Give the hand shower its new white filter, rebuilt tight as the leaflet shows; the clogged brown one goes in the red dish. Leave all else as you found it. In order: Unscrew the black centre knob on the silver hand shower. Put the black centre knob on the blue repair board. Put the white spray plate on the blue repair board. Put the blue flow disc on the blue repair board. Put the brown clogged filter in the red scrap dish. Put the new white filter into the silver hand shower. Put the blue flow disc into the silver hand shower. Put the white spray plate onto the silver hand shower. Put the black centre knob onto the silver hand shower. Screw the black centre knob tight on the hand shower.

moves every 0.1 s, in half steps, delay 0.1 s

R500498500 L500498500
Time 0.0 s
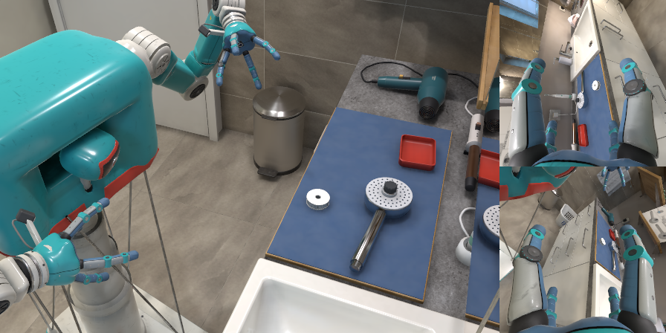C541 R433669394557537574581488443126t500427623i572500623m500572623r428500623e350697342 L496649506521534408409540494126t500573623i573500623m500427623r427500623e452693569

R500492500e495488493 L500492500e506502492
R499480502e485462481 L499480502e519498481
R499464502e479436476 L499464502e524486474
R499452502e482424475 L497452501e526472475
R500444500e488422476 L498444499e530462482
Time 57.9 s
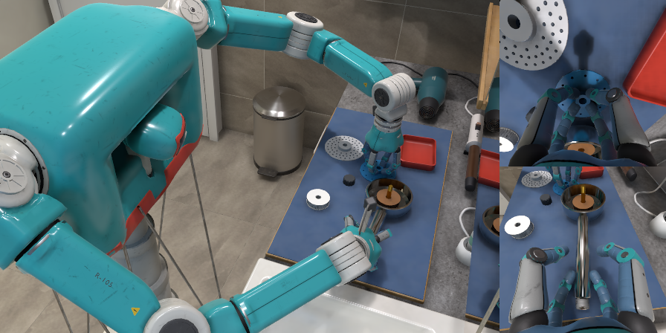C541 R554696412537564567540554426046t500464623i535500623m500524625r476500625e469661345 L574700475500600500570500572016t500515623i515500622m500486622r485500622e528641532

Lt500502500i501500500m500499500r499500500
Lt500502500i503500500m500497500r497500500
Lt500503499i504500499m500496499r496500499
L499494502t500508500i508500500m500491500r491500500
L497478501t500516500i517500500m500484500r482500500
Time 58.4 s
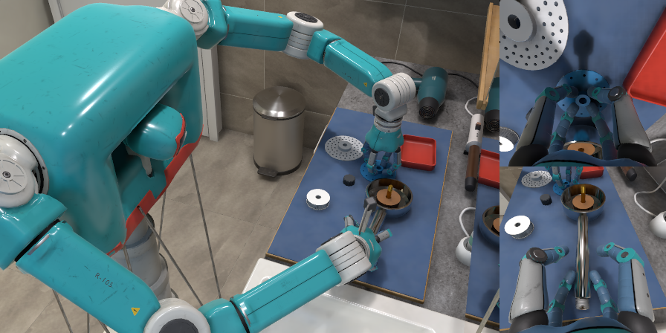C541 R554696412537564567540554426046t500464623i535500623m500524625r476500625e469661345 L574700475500600500570500572024t500519622i519500622m500482622r482500623e528641532

L498458499t500522501i523500501m500477501r476500501
L498438499t500521500i522500500m500477500r478500500
L499426493m500484500r485500500
L497436467m500491500
L496458437i504500500
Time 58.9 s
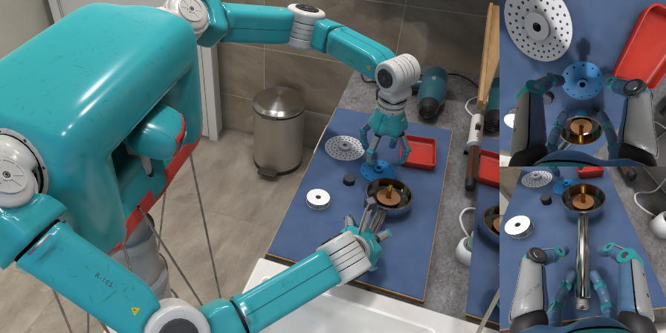C541 R554696412537564567540554426046t500464623i535500623m500524625r476500625e469661345 L574686474501600500570499572076t500545623i544500623m500456623r456500623e530636533

L497480427
L497494431
L496500446
L496502464
L498500483
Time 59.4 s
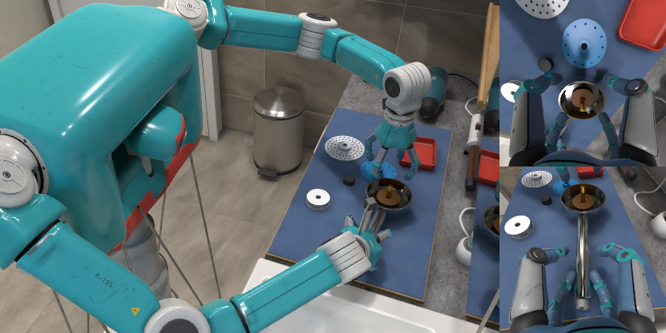C541 R554696412537564567540554426046t500464623i535500623m500524625r476500625e469661345 L573683457500600500570499571079t500546623i546500623m500454623r454500623e535635520

hold
hold
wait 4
L499510502
L498526504
L498538504499500502500
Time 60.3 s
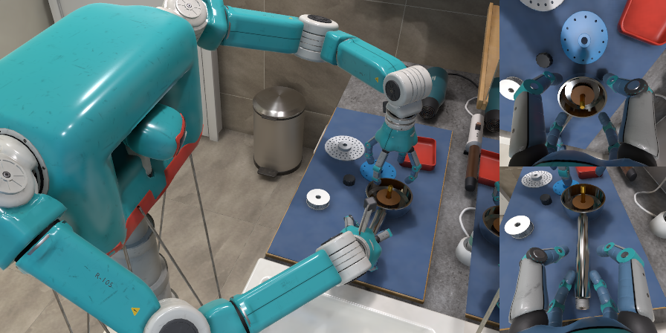C541 R554696412537564567540554426046t500464623i535500623m500524625r476500625e469661345 L573684456501600500570499572079t500546623i546500623m500454623r454500623e535636518

L499542502
L497536501
L497528501
L497520501
L500514500
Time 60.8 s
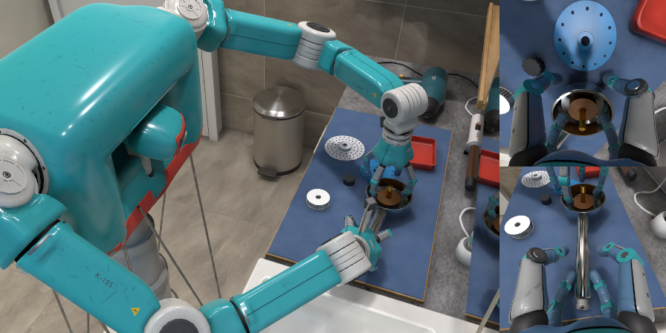C541 R554696412537564567540554426046t500464623i535500623m500524625r476500625e469661345 L573695456500600500570500572079t500546623i546500623m500454623r454500623e534640517

L500506500
hold
L497498501r499500500
hold
Lr509500500
Lm500509500r510500499
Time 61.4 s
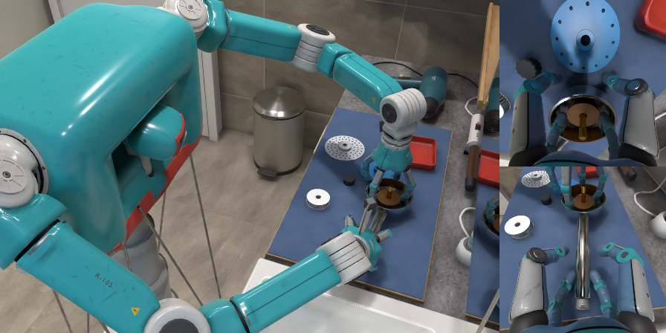C541 R554696412537564567540554426046t500464623i535500623m500524625r476500625e469661345 L573697456500600500570500572079t500546623i546500623m500454623r454500623e534642517

Lr510500499
Lr509500499
hold
hold
hold
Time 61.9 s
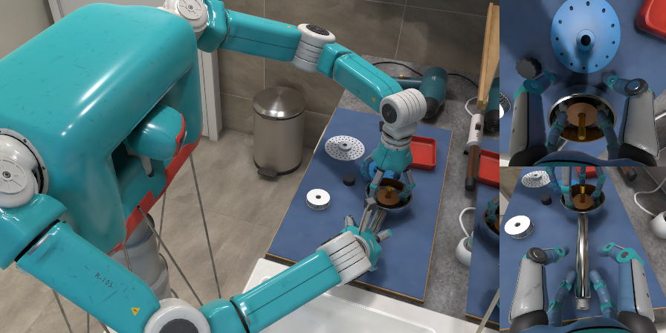C541 R554696412537564567540554426046t500464623i535500623m500524625r476500625e469661345 L573697456500600500570500572077t500546623i546500623m500456624r460500623e534642517

Lm500508499
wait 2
L499476502
L499452502
L498430499
L497422501500498500500
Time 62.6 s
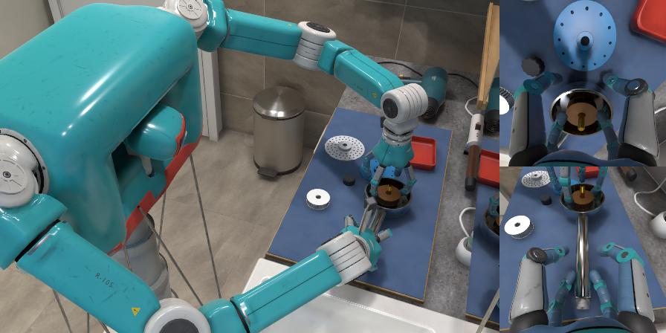C541 R554696412536564567540554426046t500464623i535500623m500524625r476500625e469661345 L573693456500600500570500572077t500546623i546500623m500456623r460500623e534639518

L502436505500486500500e505480503
L505456512500474500500
L515476532500462500500
L529490553500452500500
L538504571500444500500
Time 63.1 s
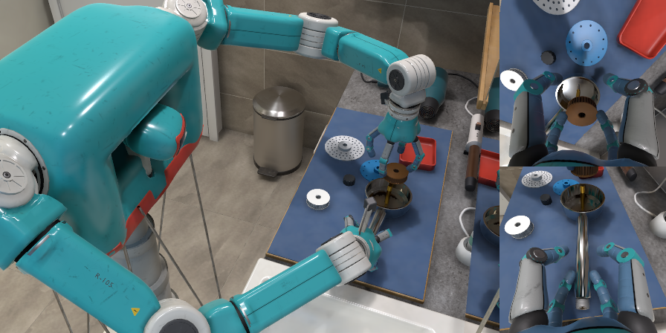C541 R554696412536564567540554426046t500464623i535500623m500524625r476500625e469661345 L575679459500600500556500583077t500546623i546500623m500456623r460500623e535634520

L542512580500438500500
L543520583500438500500
L542522580500438500500
L538522571501444498500
L531520561501452498500
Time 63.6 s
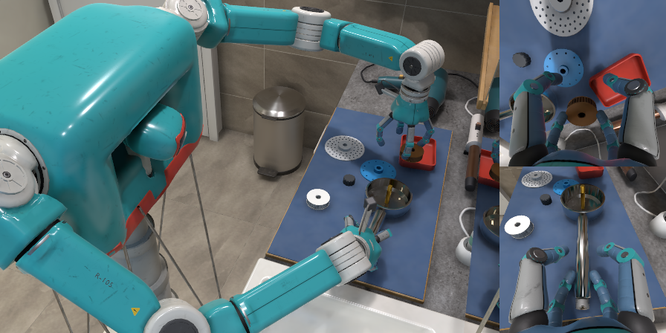C541 R554696412536564567540554426046t500464623i535500623m500524625r476500625e469661345 L587683479499600500503500600077t500546623i546500623m500456623r460500623e532634528

L524514549500462500500
L520510540500468500500
L514506530501478498500
L508504520501486498500
hold
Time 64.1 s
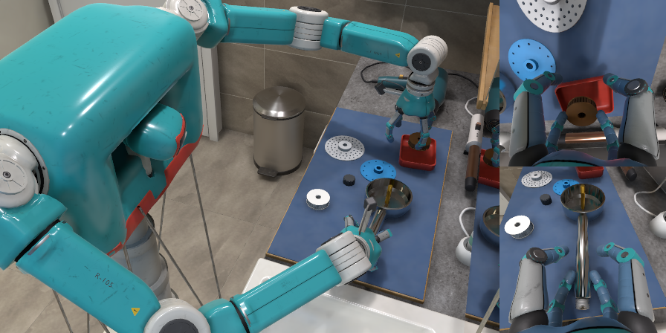C541 R554696412536564567540554426046t500464623i535500623m500524625r476500625e469661345 L594688492500600500469500595077t500546623i546500623m500456623r460500623e531635530

L499498502500498500500
hold
hold
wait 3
L496510500
L493522501
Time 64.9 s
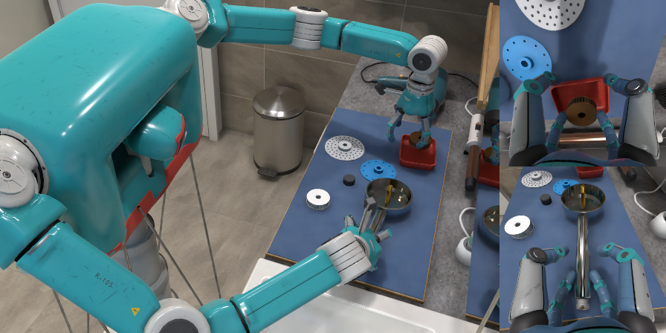C541 R554696412536564567540554426046t500464623i535500623m500524625r476500625e469661345 L594688493500600500466500594077t500546623i546500623m500456623r460500623e531635530

L493532501
L496532500
L497528501
L499518502
L500506500
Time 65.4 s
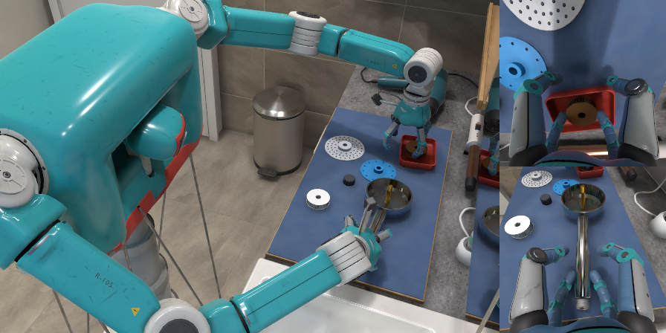C541 R554696412536564567540554426046t500464623i535500623m500524625r476500625e469661345 L593696493500600500466500594077t500546623i546500623m500456623r460500623e530639529

L498500499
hold
L497498501
Lm500506499r506500499
Lm500502500r502500500
L499496502t500501500i501500500m500499500r499500500
Lt500503500i503500500m500498500r498500500
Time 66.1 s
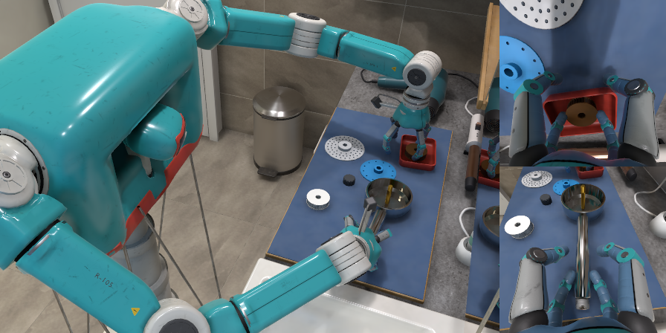C541 R554696412537564567540554426046t500464623i535500623m500524625r476500625e469661345 L593698493500600500466500594078t500546623i546500623m500455623r460500623e530639529

Lt500504500i504500500m500497500r497500500
Lt500505500i505500500m500496500r496500500
L498494499t500503500m500494500r489500500
L498482499m500496500r491500500
L497466501500502500500
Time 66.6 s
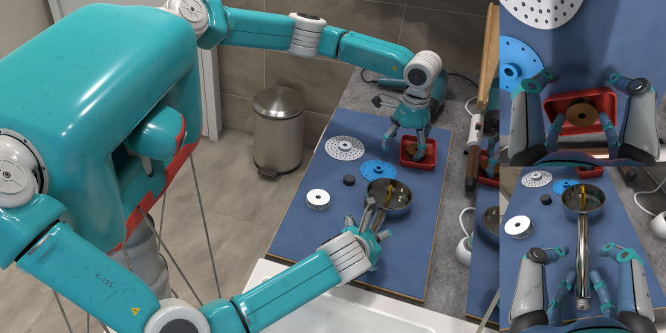C541 R554696412536564567540554426046t500464623i535500623m500524625r476500625e469661345 L593697493500600500466500594088t500551623i551500623m500450623r452500623e530639529

L492458498500514500500
L484460492500528500500
L459468474500540500500
L432478461500546500500
L415486452500550500500
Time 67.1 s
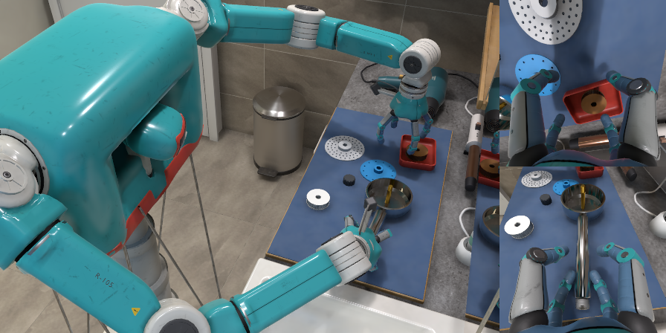C541 R554696412536564567540554426046t500464623i535500623m500524625r476500625e469661345 L587688489500600500489500599089t500552623i552500623m500449623r448500623e530636533

L410488447500550500500
L409492444499550502500
L408494443499550502500
L407498445499550502500e495518497
L407502445500550500500
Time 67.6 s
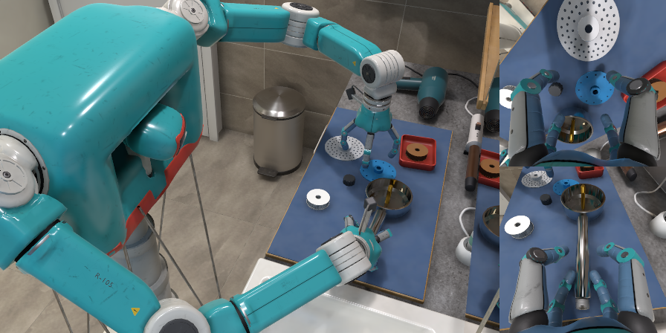C541 R554696412536564567540554426046t500464623i535500623m500524625r476500625e469661345 L563687475500600500535500594089t500552623i552500623m500449623r448500623e527637538

L409504444500550500500
L413506446500548500500
L423504453499542502500
L434504462499536502500
L453502473500526500500
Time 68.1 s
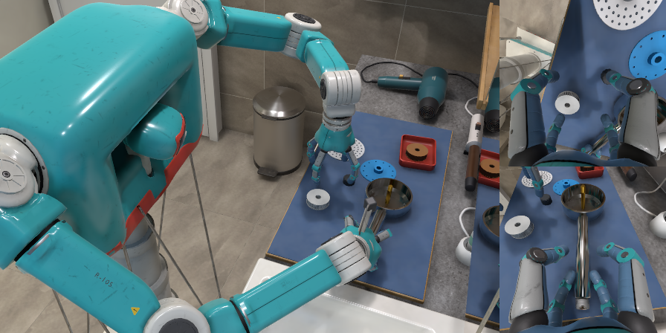C541 R554696412536564567540554426046t500464623i535500623m500524625r476500625e469661345 L541688461500600500571500570089t500552623i552500623m500449623r448500623e527642533

L471500483500516500500
L484500492500508500500
hold
hold
hold
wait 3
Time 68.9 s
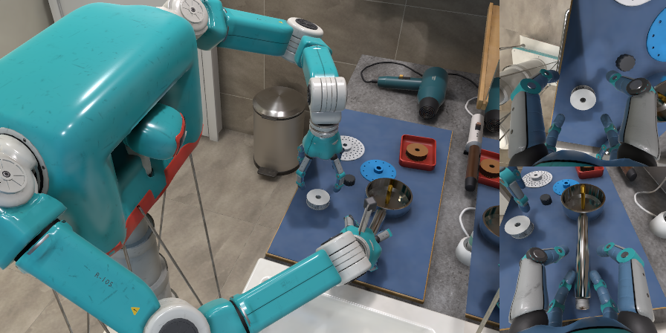C541 R554696412537564567540554426046t500464623i535500623m500524625r476500625e469661345 L535689458500600500579500562089t500552623i552500623m500449623r448500623e528644530

L499510502
L501524503
L500532500
L499534502
L499528502
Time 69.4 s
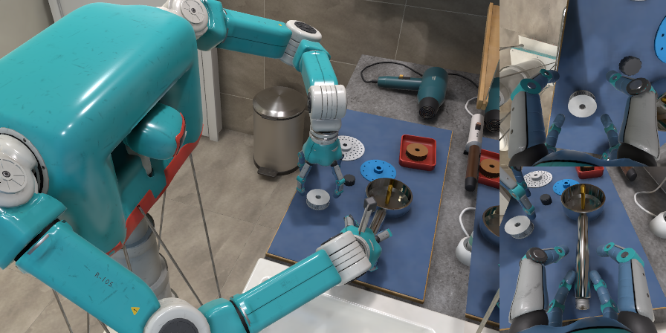C541 R554696412537564567540554426046t500464623i535500623m500524625r476500625e469661345 L536695458500600500579500562089t500552623i552500623m500449623r448500623e527646530

L497518501
L497508501
hold
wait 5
Lm500511500r511500500
hold
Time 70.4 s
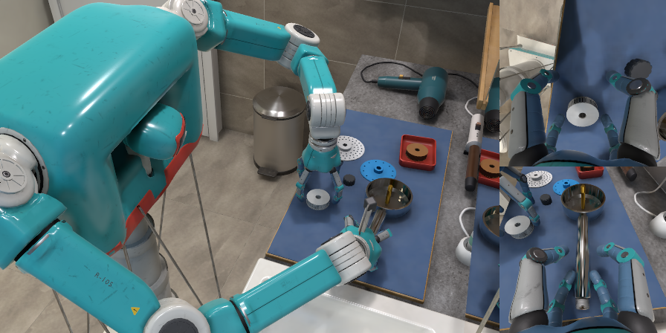C541 R554696412537564567540554426046t500464623i535500623m500524625r476500625e469661345 L536698458500600500579500562089t500552623i552500623m500449623r449500623e526648530

Lm500510500r511500500
Lm500509500r509500500
Lm500510499r510500499
hold
hold
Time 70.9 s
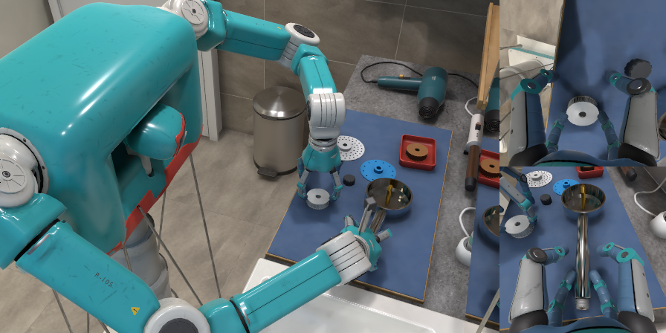C541 R554696412537564567540554426046t500464623i535500623m500524625r476500625e469661345 L536698458500600500579500562080t500552623i552500623m500458624r458500624e526648530

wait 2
L498478499
L503456499
L516438499500498500500
L535432498500494500500
L561446495500492500500
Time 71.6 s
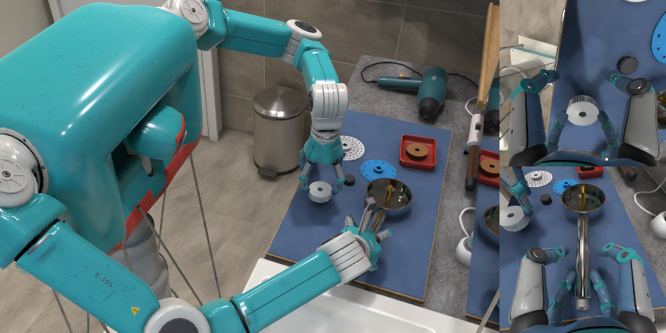C541 R554696412537564567540554426046t500464623i535500623m500524625r476500625e469661345 L537691458500600500578500562080t500552623i552500623m500458624r458500624e528644530

L584466494500492500500
L593480494500492500500
L593486494500492500500
L589492494500492500500
L580496494500492500500
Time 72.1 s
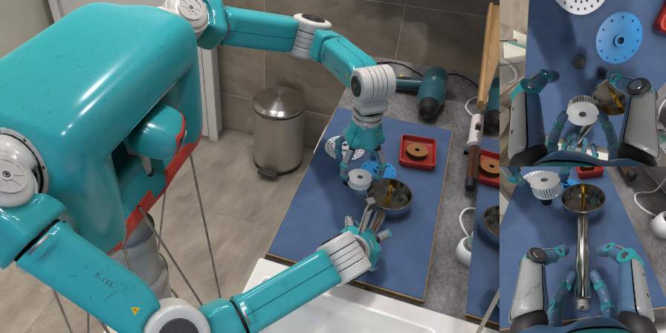C541 R554696412537564567540554426046t500464623i535500623m500524625r476500625e469661345 L559682456500600500573500568080t500552623i552500623m500458624r458500624e533638524

L561498495501494498500
L539498498499496497500
L518498500
hold
hold
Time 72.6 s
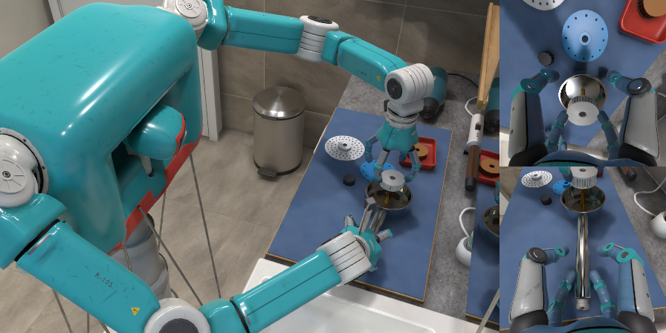C541 R554696412537564567540554426046t500464623i535500623m500524625r476500625e469661345 L573682455500600500570500571080t500552623i552500623m500458624r458500624e535636517

hold
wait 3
L497502501
L497508501
L497514501
L497518501
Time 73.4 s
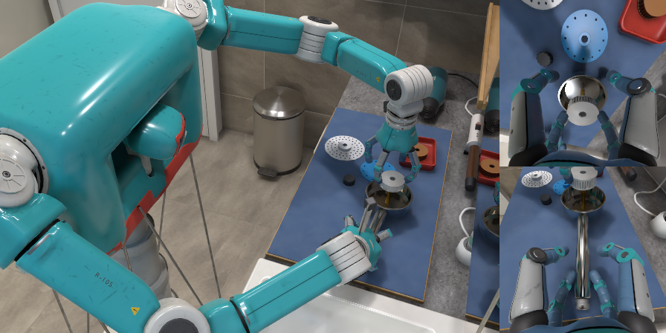C541 R554696412537564567540554426046t500464623i535500623m500524625r476500625e469661345 L573684455500600500570500571080t500552623i552500623m500458624r458500624e535636517

L499526502
L500532500
L500538500
L497540501
L497532501
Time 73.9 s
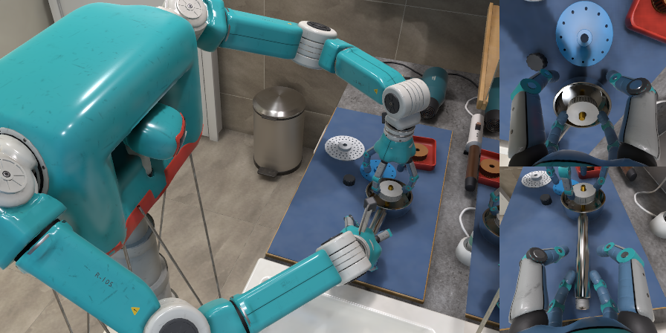C541 R554696412537564567540554426046t500464623i535500623m500524625r476500625e469661345 L574692455500600500570500571080t500552623i552500623m500458624r458500624e534640517

L497520501
L497508501
hold
hold
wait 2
Lt500494500i495500500m500500499r500500499
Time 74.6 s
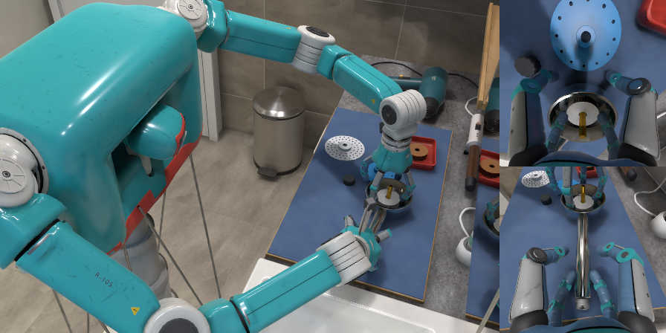C541 R554696412537564567540554426046t500464623i535500623m500524625r476500625e469661345 L573697455500600500570500571080t500552623i552500623m500458623r458500623e533642516

L499496502
Li495500500
Lm500497500r497500500
Lm500497500
L498494499m500497500
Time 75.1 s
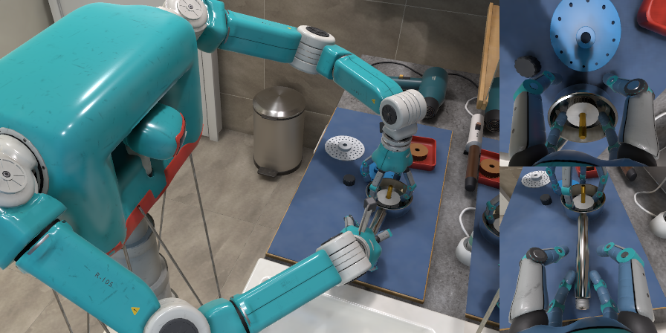C541 R554696412536564567540554426046t500464623i535500623m500524625r476500625e469661345 L573697455500600500570500571077t500546623i547500623m500456623r455500623e533642516

L498484499m500497500r497500500
L498470499
L499454502r499500500
L499444506m500500501r501500500
L498442530m500501500
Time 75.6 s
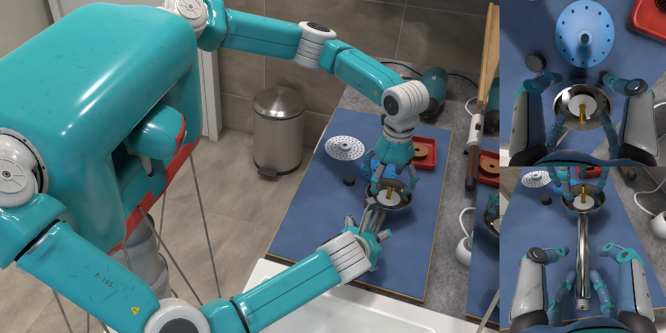C541 R554696412537564567540554426046t500464623i535500623m500524625r476500625e469661345 L574690455500600500570500571080t500546623i546500623m500453623r453500623e534640517

L498450560
L499478585
L501508590
L499528563
L498534530
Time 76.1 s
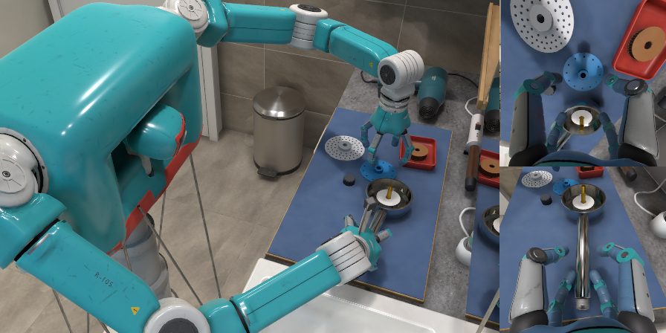C541 R554696412536564567540554426046t500464623i535500623m500524625r476500625e469661345 L574685473500600500570500572078t500546623i546500623m500454623r454500623e531635530

L498522508
L499506502
hold
hold
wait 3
L499512502t500492500i492500500m500508500r508500500
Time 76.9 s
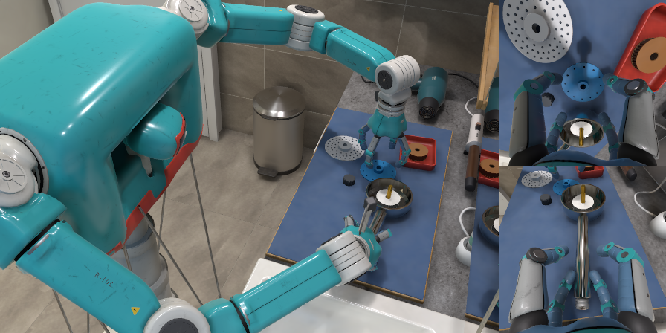C541 R554696412537564567540554426046t500464623i535500623m500524625r476500625e469661345 L574689475500600500570500571078t500546623i546500623m500454623r454500623e529636533

L499526502t500488500i488500500m500512500r512500500
L499536502t500488500i488500500m500512500r512500500
L499538502t500490500i489500500m500511500r511500500
L497532501t500495499i492500499m500507499r507500499
L499520502t500498500i497500500m500503500r503500500
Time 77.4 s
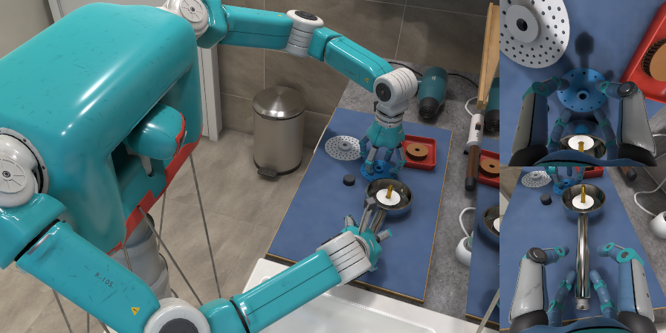C541 R554696412537564567540554426046t500464623i535500623m500524625r476500625e469661345 L574698475500600500570500571051t500532623i533500623m500467623r467500623e528640532

L499508502t500496500i494500499m500506499r506500499
L497502501t500489497i485500495m500515495r515500495
Lt500497499i495500499m500505499r505500499
Lt500503501i503500501m500496501r497500501
Lt500506502m500492503
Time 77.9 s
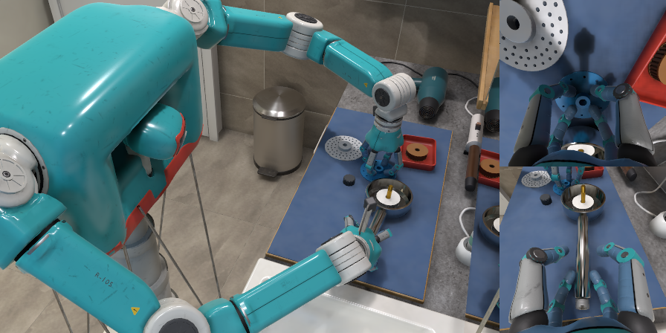C541 R554696412537564567540554426046t500464623i535500623m500524625r476500625e469661345 L574700475500600500570500571033t500524621i523500621m500478621r478500621e528641532

Lt500505502
Lt500504501i504500501m500497501
Lt500503501i503500501m500497501
Lt500503501i503500501
Li503500501m500497501
L499500502502500501500t500497501i498500501m500503501r503500501
Lt500488500i489500500m500512500r511500500
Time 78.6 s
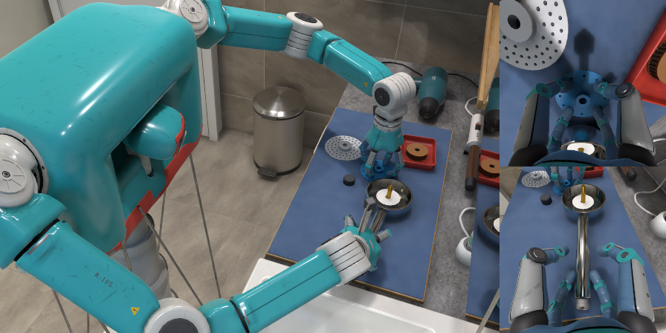C541 R554696412537564567540554426046t500464623i535500623m500524625r476500625e469661345 L574700475500600500570500571046t500530623i529500623m500471623r471500623e528641532

L497498501t500487500i488500500r512500500
Lt500486499i487500499m500513499r513500499
Lt500492499
Lt500493497i491500496m500509496r509500496
Lt500490494i486500492m500515492r514500492
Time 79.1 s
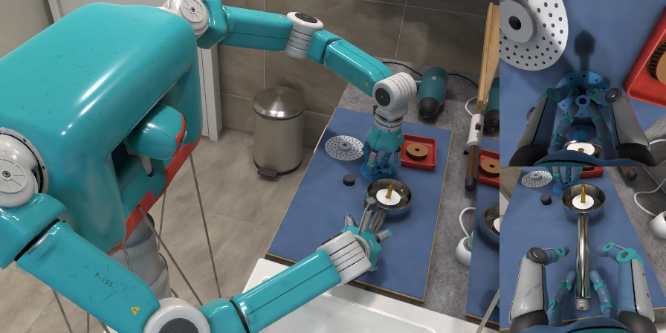C541 R554696412536564567540554426046t500464623i535500623m500524625r476500625e469661345 L574700475500600500570500571019t500516624i516500623m500483623r483500623e528641532

Lt500487492i482500490m500519489r518500489
Lt500488493i483500491r517500491
Li484500491r516500491
hold
Lt500493496i490500495m500512494r510500495
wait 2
Lr511500495
L499488502
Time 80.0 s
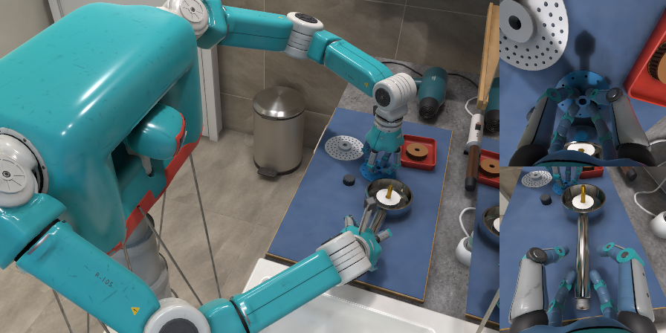C541 R554696412537564567540554426046t500464623i535500623m500524625r476500625e469661345 L574700475499600500570500571017t500515622i515500622m500485622r485500622e528641532

L499476502
L498462499
L499452497
L499436488
L498428474
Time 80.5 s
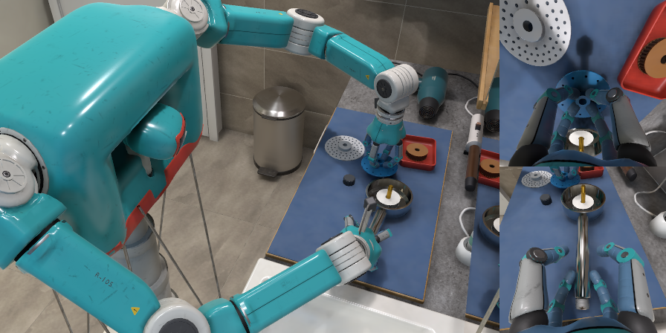C541 R554696412537564567540554426046t500464623i535500623m500524625r476500625e469661345 L574693475500600500570500571017t500515622i515500622m500485622r485500622e529638532

L498446443
L497474415
L497492406
L497498413
L497500436
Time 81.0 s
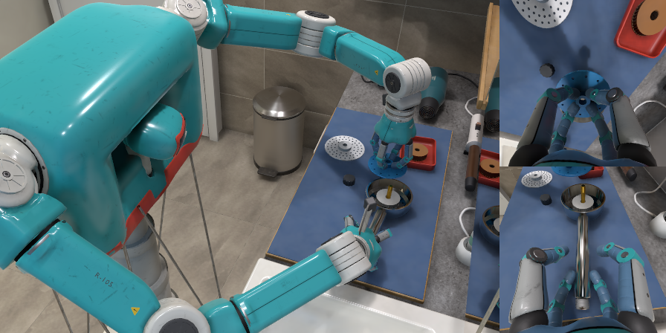C541 R554696412537564567540554426046t500464623i535500623m500524625r476500625e469661345 L574683458499600501570500571017t500515622i515500622m500485622r485500622e535635520

L497498458
L498498479
L498498495498500499500
hold
hold
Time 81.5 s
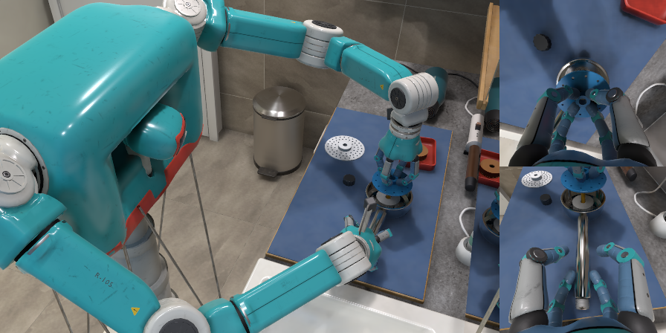C541 R554696412537564567540554426046t500464623i535500623m500524625r476500625e469661345 L573683448500600500570500571017t500515622i515500622m500485622r485500622e537635510

L497496501
hold
hold
L498506499
L498514499
L498518499
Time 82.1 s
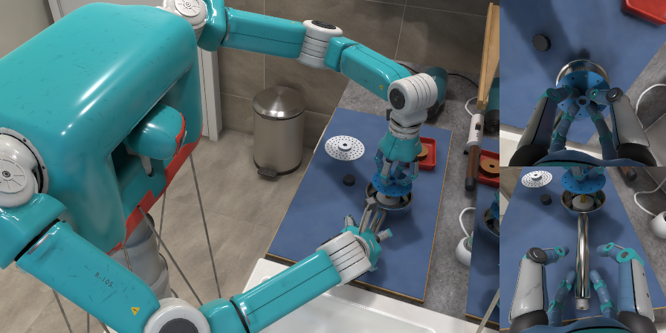C541 R554696412537564567540554426046t500464623i535500623m500524625r476500625e469661345 L573684448500600500570500571017t500515622i515500622m500485622r485500622e537636511

L499520502
L499528502
L497536501
L497532501
L497522501
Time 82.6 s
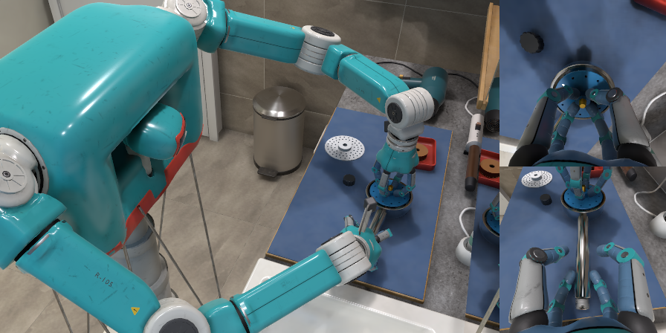C541 R554696412536564567540554426046t500464623i535500623m500524625r476500625e469661345 L573692448500600500570500571017t500515622i515500622m500485622r485500622e536639510

L497510501
hold
Li489501495m499513494r512501494
Lt500491496i487501494m499515493r514501493
Lt500489495i485501492m499517491r516501491
Li484501491m499517490r517501490
Li484501491m499517490r517501490
Li484501491m499517490r516501491
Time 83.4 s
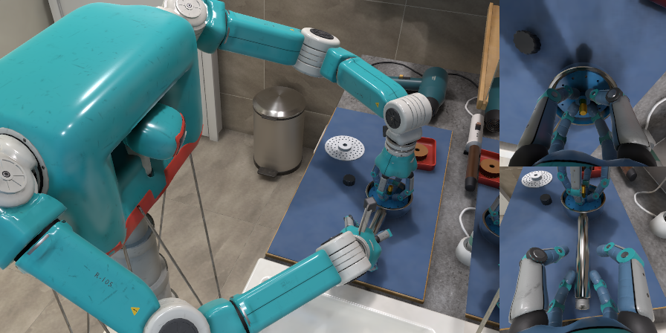C541 R554696412537564567540554426046t500464623i535500623m500524625r476500625e469661345 L573694448500600500570500571016t500515622i515500622m500485622r485500622e535641510

Lt500492496i488501494m499513493r513501494
L500498500t500497499i496500498m500505498r504500498
Lt500501500i501500500m500499500r499500500
Lt500502500i502500500m500498500r498500500
Lt500504500i503500500m500497500r497500500
Lt500504500i504500500m500496500r496500500
L497496501t500515500i513500500m500486500r487500500
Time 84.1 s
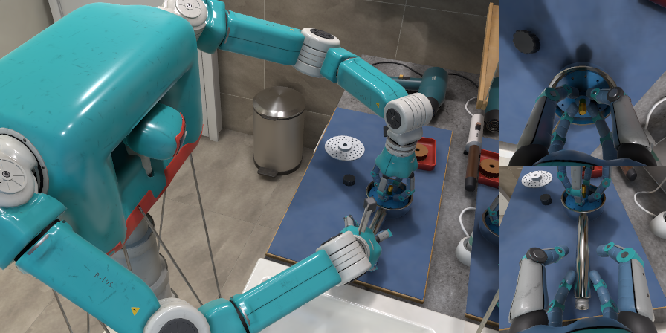C541 R554696412537564567540554426046t500464623i535500623m500524625r476500625e469661345 L573694448500600500570500571021t500517622i517500622m500483622r483500622e535641510

L497488501t500518501i513500501m500483501r487500501
L499478502m500488501
L499466502t500504501m500495501
L498458504t500499500
L491450522t500497500
